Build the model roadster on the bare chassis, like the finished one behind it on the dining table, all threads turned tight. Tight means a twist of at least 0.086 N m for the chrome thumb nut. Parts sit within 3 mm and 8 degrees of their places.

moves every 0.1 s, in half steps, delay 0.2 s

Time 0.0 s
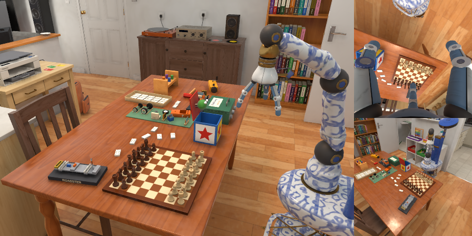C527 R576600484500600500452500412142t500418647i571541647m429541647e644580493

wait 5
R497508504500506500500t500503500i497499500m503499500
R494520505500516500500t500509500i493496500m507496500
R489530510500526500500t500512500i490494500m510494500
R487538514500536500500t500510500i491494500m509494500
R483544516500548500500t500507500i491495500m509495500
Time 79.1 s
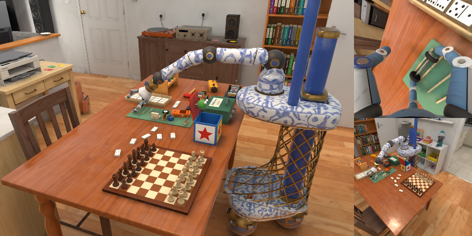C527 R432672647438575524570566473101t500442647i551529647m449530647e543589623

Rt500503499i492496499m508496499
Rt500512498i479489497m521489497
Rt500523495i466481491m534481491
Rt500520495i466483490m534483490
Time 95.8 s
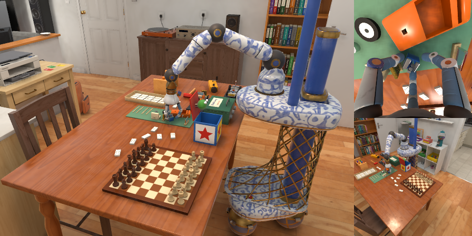C527 R489676609500600500547500412039t500473647i524514647m476514647e549558615

Rt500505497i492495495m508495495
R500494500
R500484500t500508497i491495496m510495496
R500468500
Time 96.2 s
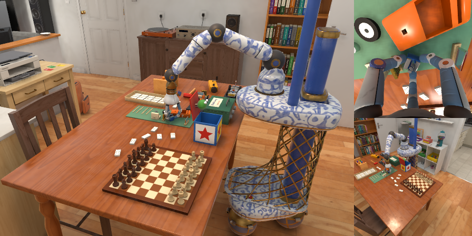C527 R489676609500600500547500412032t500476646i521511646m479511646e549558615

R500452500500504500500i490495496
R501434501500512500500t500508497i489495496m510495496
R501412501500522500500t500509497i488494495m512494495
R512404511500532500500i487493495m513493495
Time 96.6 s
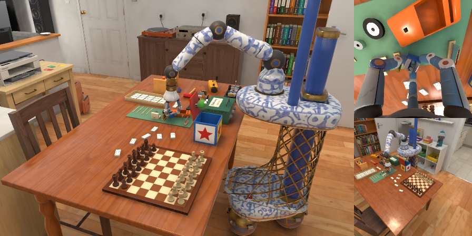C527 R489667609499600500545501411031t500477646i521511646m479512646e552551615

R534408528500540497500
R558430549500544497500
R579464565500546500500
R589488574500550500500
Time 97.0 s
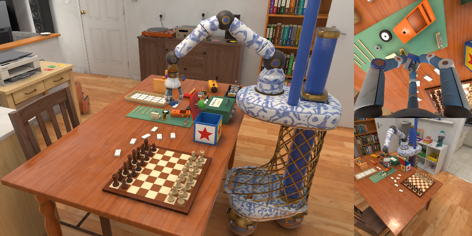C527 R494648613500600500520501402031t500477646i520511646m479511646e563537615

R591498575500552497500
R591500575500554497500
R592500577500556497500
R594500575500558497500
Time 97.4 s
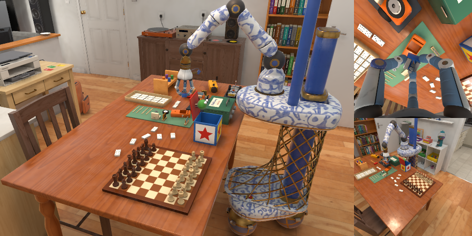C527 R513645629500600501482501402031t500477646i520511646m479511646e574526620

R594500575501560499500
R592500574501560499500
R591500575501558499500
R591500575500558497500e529488512
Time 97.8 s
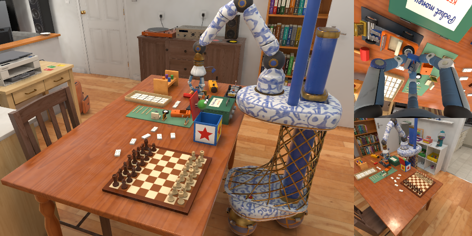C527 R534645645500600501441501420031t500477646i520511646m479511646e584521623

R591498575499558499500
R592498574501558499500
R591498575501556499500
R589500574501554499500
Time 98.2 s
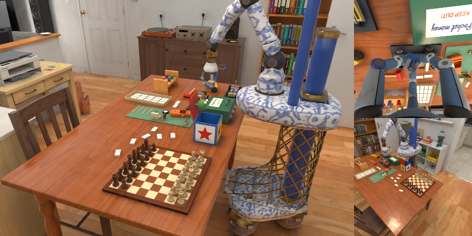C527 R555645661500600500411500454031t500477646i520511646m479511646e592518627

R592500574501552499500
R592500574500550497500
R592500574500548497500
R586512571501546499500m513495494
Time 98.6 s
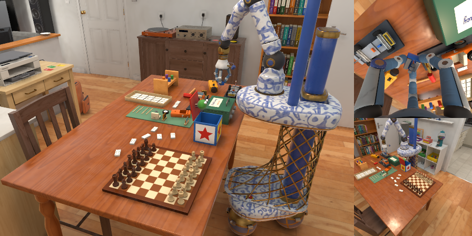C527 R575645678501600500400501494031t500477646i520511646m479511646e597518634

R579530565501542499500
R560550547501534499500
R528564522501526499500
R507560504501516499500
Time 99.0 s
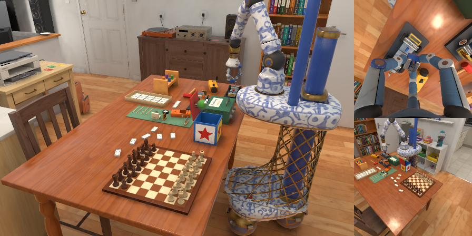C527 R594650693501600499404501527031t500477646i521511646m480512646e599523646

R500542500
R500526500501502501500
R499512499
R499504499
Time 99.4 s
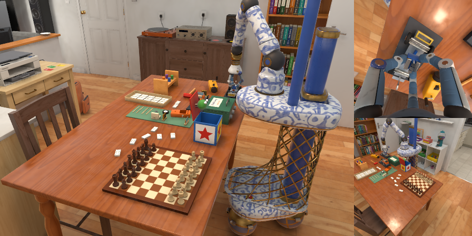C527 R596661694502600499407502537031t500477646i521511646m480512646e597529653

hold
hold
hold
R497500497500508500500
R494502495499514499500
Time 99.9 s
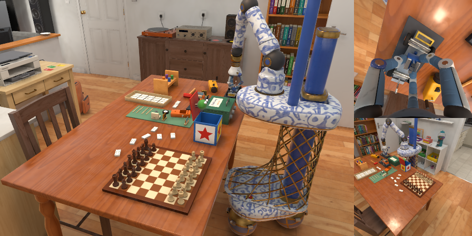C527 R595662694501600500407501537031t500477646i521511646m480512646e597529654

R493504493499516499500
R493504493500516500500
R496506496
R499508499
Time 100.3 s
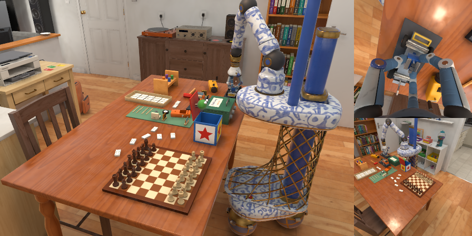C527 R594663693502600499412502547031t500477646i521511646m480512646e594530653

R500510500
R500510500
R500510500i486494494m512494495
R500510500
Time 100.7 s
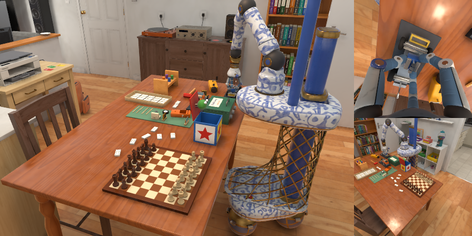C527 R594665693502600499413502549031t500477646i521511646m480512646e594531655

R500510500
R500510500
R500510500
R500508500
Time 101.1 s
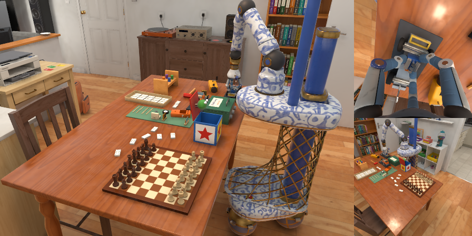C527 R594668693502600499413502549031t500477646i521512646m480512646e594533656

R500498500
hold
hold
hold
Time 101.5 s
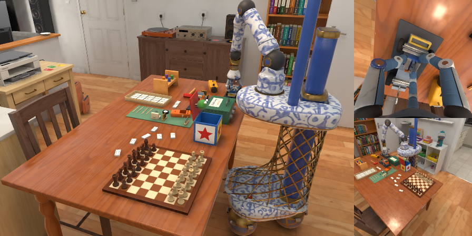C527 R594668693502600499413502548031t500477646i520512646m479512646e594533656

R500500500
hold
Rt500505498i493497497m507497497
Rt500501500i499500500m501500500
Rt500499500i501500500m499500500
Rt500498500i501501500m499501500
Rt500498500i501501500m498501500
Rt500497500i502501500m497501500
Ri502501500m496502500
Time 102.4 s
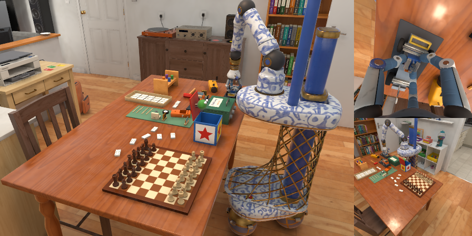C527 R594668693502600499413502549035t500475646i522513646m478513646e594533656

hold
Rm496502501
hold
R500496500
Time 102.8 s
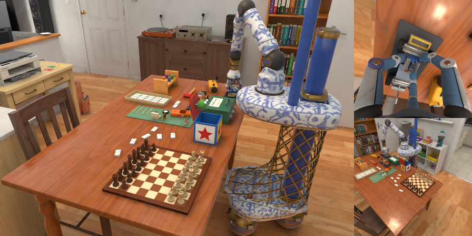C527 R594668693502600499413502549039t500473646i524514646m476514646e594533656

R501486499m498500500
R501472499t500499500m500499500
R500452500t500498500i501501500
R490438494m501500500
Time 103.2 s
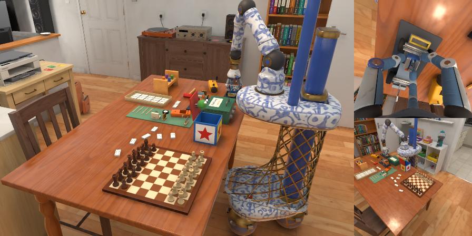C527 R594666693501600499413502549041t500473646i524514646m473515646e594532655

R469430478i501501500
R442440460500498500500
R419468444
R404490434500496500500
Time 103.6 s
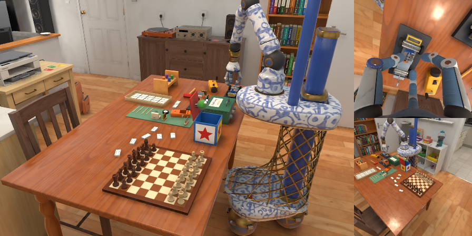C527 R587651688501600499412501548043t500471646i525515646m474515646e594522641

R399498430
R399500430499496501500
R399500430499496501500
R402500429499496501500
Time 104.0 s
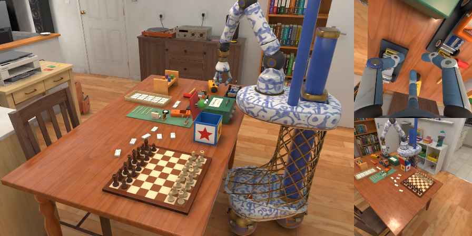C527 R565649673502600500411502546043t500471646i525515646m474515646e587521630

R402500429
R401500431499496501500
R399500430
R401500431500496503500
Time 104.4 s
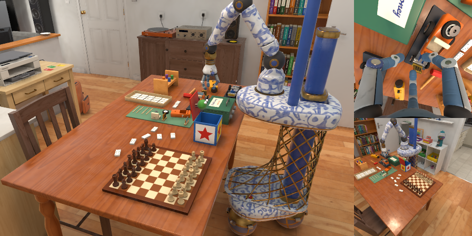C527 R543649657502600500410502543043t500471646i525515646m474515646e578524621

R401500431500496503500e460524454
R402500429499496501500
R401500428499496501500
R401500431500496503500
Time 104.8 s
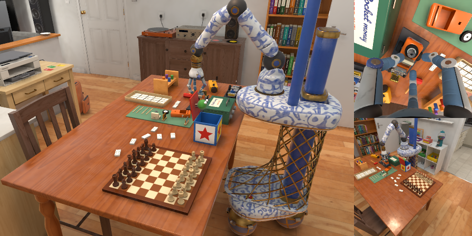C527 R521649642502600500409502541043t500471646i525515646m474515646e569530611

R401500431500496503500
R401500431500496503500
R401500431500496503500
R404508434499496501500
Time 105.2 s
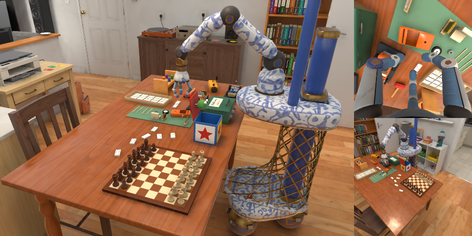C527 R499649626501600500408501538043t500471646i525515646m474515646e560539603

R408526438
R429546450500498503500
R463564475
R488564495
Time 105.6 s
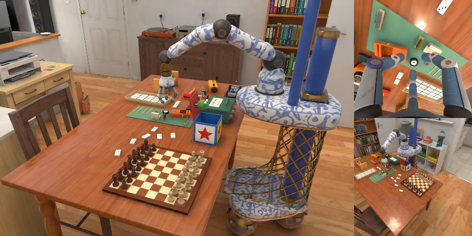C527 R479655612502600501407501536043t500471646i526515646m474515646e550555598

R497548503
R501530501499498501500
R501516501
hold
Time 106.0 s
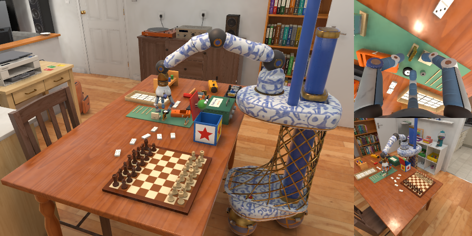C527 R478666611501600500406501535043t500471646i526515646m474515646e547562598

hold
hold
R499506499t500504500i496498500m504498500
R497514497
R497520497500500503500t500504500i496498500m504498500
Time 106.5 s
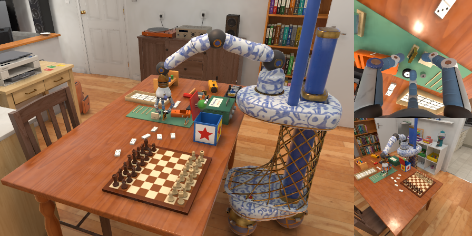C527 R478667611501600500406501535042t500472646i525515646m475515646e546563598

R499522499t500499500i500499500m500499500
R500520500t500503499i495497498m505497498
R500516500t500501500i498499500m501499500
R500508500i497499499m502499499
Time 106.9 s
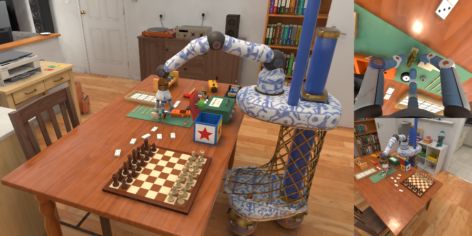C527 R477672611500600500406499535034t500474646i521512646m478512646e546566598

Rt500505499i493496498m507496498
Rt500499500i501500500m499501500
Rt500503499i497498499m504498499
Rt500500501i501501502m499501502
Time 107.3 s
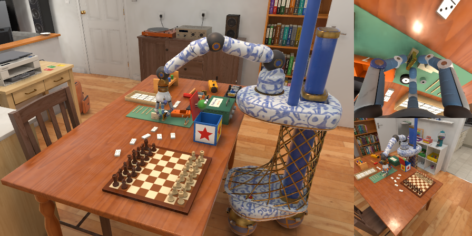C527 R477673611499600500406499535026t500477646i517510645m482510645e545567599

Rt500502501i499499502m501499502
Rt500502501i498499501m501499501
Rt500504500i496498500m504498500
Rt500505500i496497500m504498500
Rt500504500i496498500m504498500
Rt500504500i496497500m504498500
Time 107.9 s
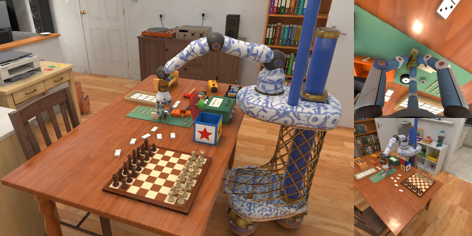C527 R477673611499600500406499535020t500481646i514508646m485509646e545567599

Rt500504500i495497500m504498500
Rt500501500m504497500
Rt500499500i500500499m504497500
Ri501500499m505497499
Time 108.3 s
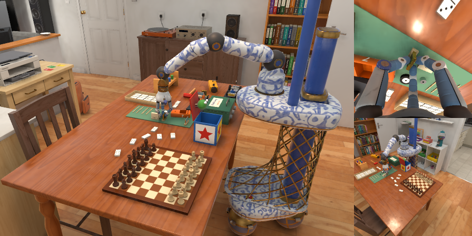C527 R477673611499600500406499535011t500485647i510506647m489507647e545567598

Rm505497500
Rm505497499
Rt500504499i497498499m503497498
Rt500509496i491495495m508494493
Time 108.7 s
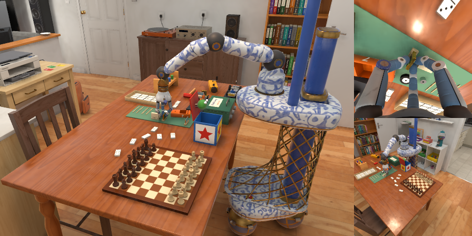C527 R477673611499600500406499535009t500483647i511506646m493505647e545567599

Rt500513494i485492491m513491490
R500498500t500514493i486492491m514490489
R500490500m513491491
R500478500
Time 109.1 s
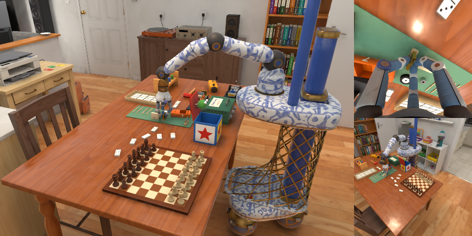C527 R477673611499600500406499535004t500485646i507505645m495504645e545567598

R500462500
R500446500500504500500m514491490
R501424501500512500500
R504406504500518500500
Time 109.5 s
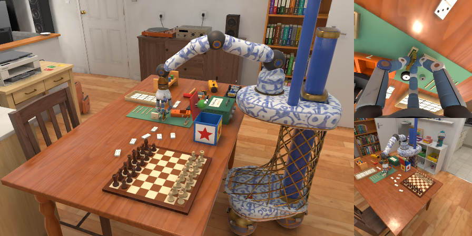C527 R477667611499600500406499535003t500485646i507505645m495504645e547561598

R524404516499522499500e532438491
R546414530500526497500e542428495
R572446545500530497500e547426504
R591478560500532497500
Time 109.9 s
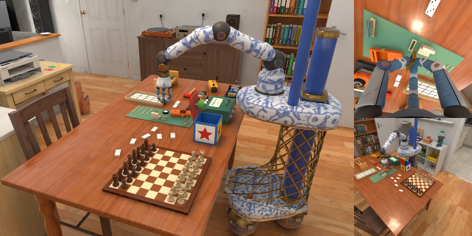C527 R479649613499600500411499546003t500486646i507505645m495504645e552551597

R597494565500532500500
R600498565501534499500
R600500565500536497500
R599500563500538497500
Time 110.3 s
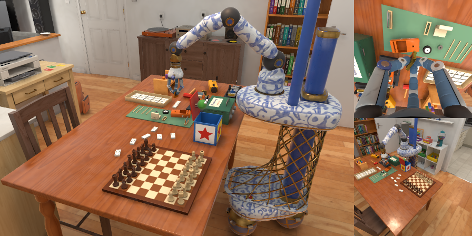C527 R500642626499600500427499568003t500486646i507505645m495504645e565533600

R599500563500538497500
R600500565501538499500
R600500565501538499500
R599500563500538497500
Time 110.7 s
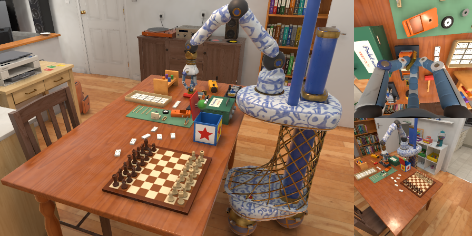C527 R522642640499600500450500586003t500486646i507505645m495504645e574525605

R599500563500538497500
R599500563501538499500
R599500563501536499500e524488524
R596500564499536499500e520492526
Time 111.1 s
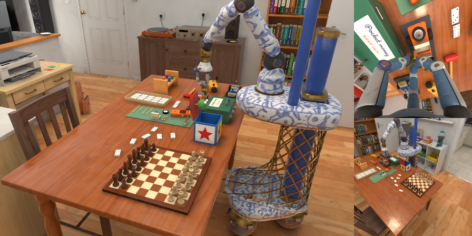C527 R545642654500600500477500597003t500486646i507505645m495504645e582520612

R597500562499536499500
R599498563501534499500
R599498563501532499500
R596504564500528497500
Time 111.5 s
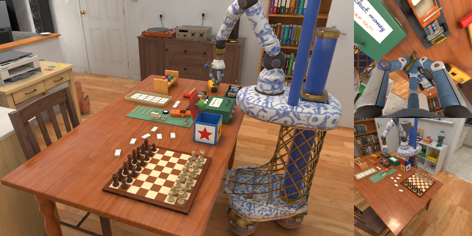C527 R566642668499600499505501600003t500486646i507505645m495504645e587518619

R587522558500526497500
R575542548501524499500
R544558528501520499500
R516564509501514499500
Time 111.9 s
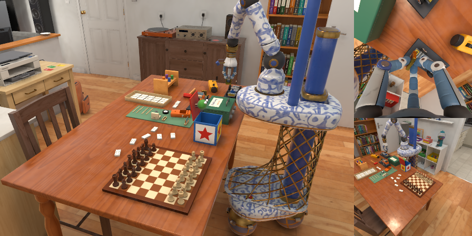C527 R587646681499600499526501596003t500486646i507505645m495504645e588521631

R503552500501508499500
R501534499
R500518500
hold
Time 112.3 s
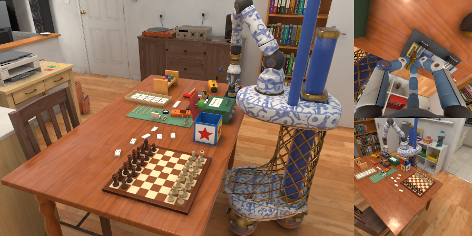C527 R591657683500600499535501594003t500486646i507505645m495504645e585526639

R499502499
hold
hold
hold
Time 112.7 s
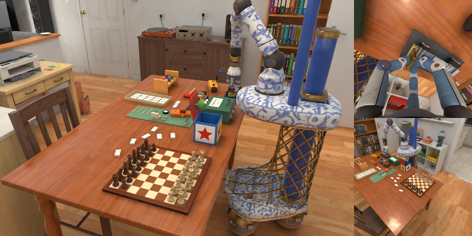C527 R591660683500600499535501594003t500486646i507505645m495504645e584528641

R499500501497500503500
R497502503492502506500
R497506503490504505500
R500510500
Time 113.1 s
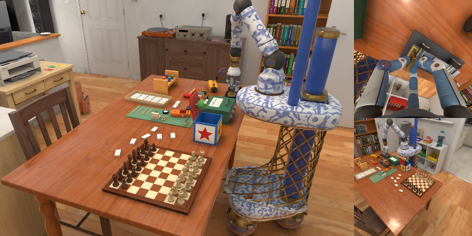C527 R590660683498600498535503593003t500486646i507505645m495504645e585528642

R500510500
R500510500
R500512500
R500512500
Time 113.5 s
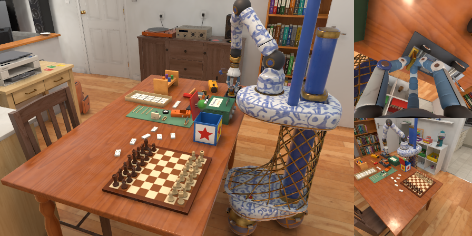C527 R590662683497600495537506593003t500486646i507505645m495504645e585530645

R500510500
R500498500
hold
hold
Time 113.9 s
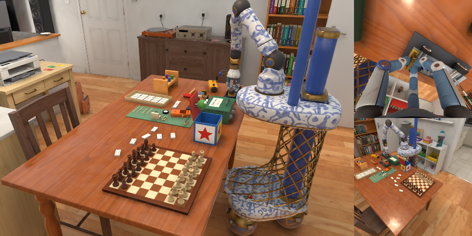C527 R590664683497600495537506593003t500486646i507505645m496505645e585531646

hold
hold
hold
R500494500
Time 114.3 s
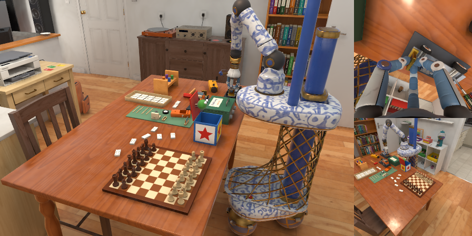C527 R590663683497600495537506593003t500486646i507505645m496505645e585530646

R499490501
R500488500
R501490501
R501494501
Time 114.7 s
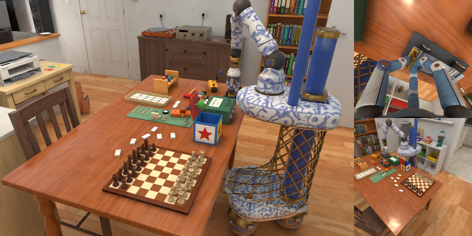C527 R590662683497600495537506593003t500486646i507505645m496505645e585530645

hold
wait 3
R500502500499500501500
R500506500
R501508501
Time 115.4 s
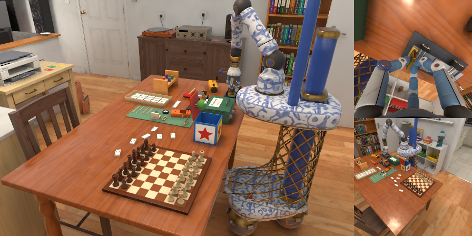C527 R590661684497600494537506593003t500486646i507505645m496505645e585529645

R500510500
R501512499
R501510499
R500510500
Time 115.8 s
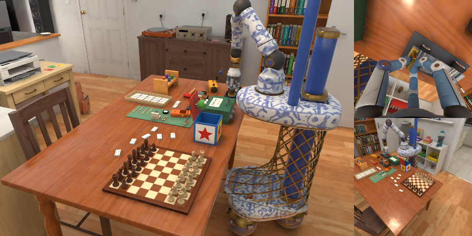C527 R590663684496600494537507593003t500486646i507505645m496505645e585531647

R500510500
R500508500
hold
R500498500
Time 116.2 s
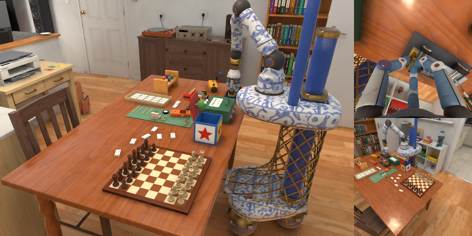C527 R590665684496600494537507593003t500486646i507505645m496505645e585532648

hold
hold
R500500500
hold
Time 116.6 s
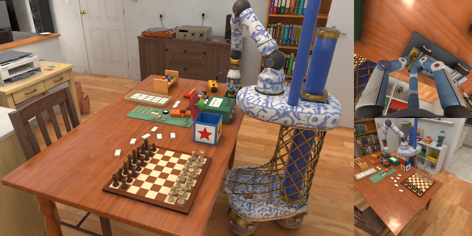C527 R590665684496600494537507593003t500486646i507505645m496505645e585532648

hold
Rt500506497i494496496m507495495
Rt500501500i499500500m501500500
Rt500499500i501500500m499500500
Rt500499500i501501500m499501500
Rt500498499i502501499m498501499
Rt500498499m498501499
Rt500493500i507503501m489505501
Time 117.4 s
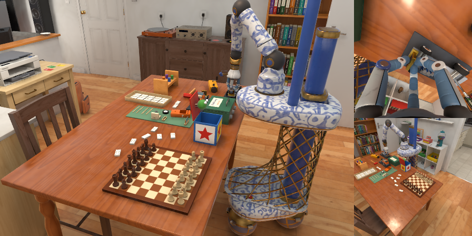C527 R590665684496600494537507593008t500483646i509506645m494506646e585532648

Rt500495500i508504501
Rt500498500i507503501
Rt500501500i504502501m496501500
R500498500m498500500
